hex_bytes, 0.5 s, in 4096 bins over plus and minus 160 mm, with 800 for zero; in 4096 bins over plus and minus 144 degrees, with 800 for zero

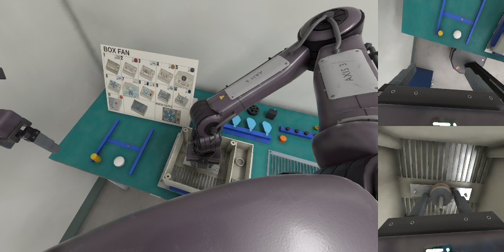R 50 605 209, 0 100 0, 99 0 -13, 57. L -381 353 166, 0 100 1, 99 0 -11, 110. Base. Camera 651, 0 85 53, 100 0 0

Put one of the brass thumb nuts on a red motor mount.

9CC8303F28037F48D982B7FA7FF7FF800800800000800800800
